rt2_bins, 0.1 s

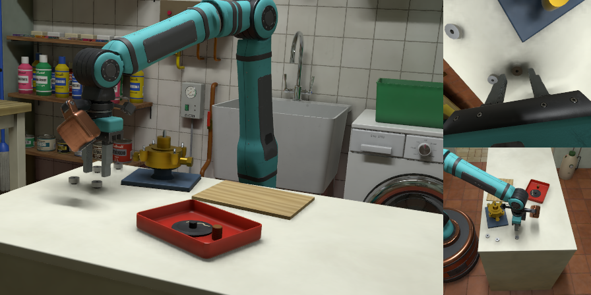R 672 -83 45, 0 0 -100, -5 100 0, 44. Camera 1495 763 351, -83 -52 -21, -54 84 6

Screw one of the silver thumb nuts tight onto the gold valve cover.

0 128 128 123 128 128 128 174
